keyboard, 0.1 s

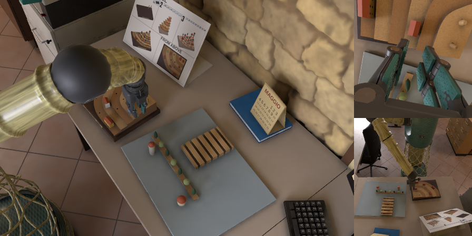R -157 1099 847, -5 100 8, 83 -1 56, 26. Base. Camera 1217, 0 81 59, 100 0 0

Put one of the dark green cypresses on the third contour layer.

> d13 f2 s13 i2 e1 j1 x1
